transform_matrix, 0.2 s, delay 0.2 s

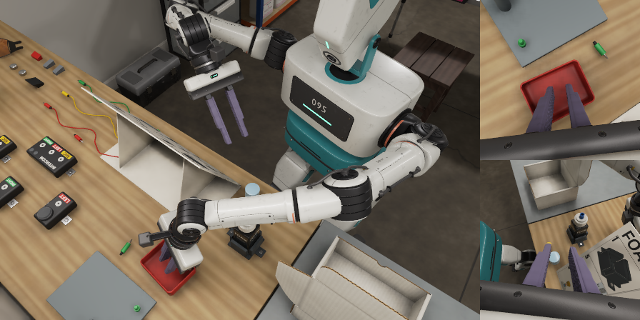R 369 -71 243, 8 64 -76, 97 -24 -10, 34. L 656 4 36, 26 -22 -94, -19 -97 17, 23. Base. Camera 733 377 919, -39 -45 -80, -76 65 0
right matrix: 0.246 0.966 0.075 0.369 0.730 -0.236 0.641 -0.071 0.637 -0.103 -0.764 0.243; gripper: 0.034
left matrix: 0.947 -0.186 0.263 0.656 -0.129 -0.967 -0.218 0.004 0.295 0.172 -0.940 0.036; gripper: 0.023
base: 0.000 0.000 0.000

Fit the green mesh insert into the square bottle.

right matrix: 0.246 0.966 0.076 0.369 0.730 -0.236 0.641 -0.071 0.638 -0.102 -0.764 0.243
left matrix: 0.913 -0.217 0.346 0.682 -0.152 -0.967 -0.205 0.013 0.379 0.135 -0.916 0.089; gripper: 0.040
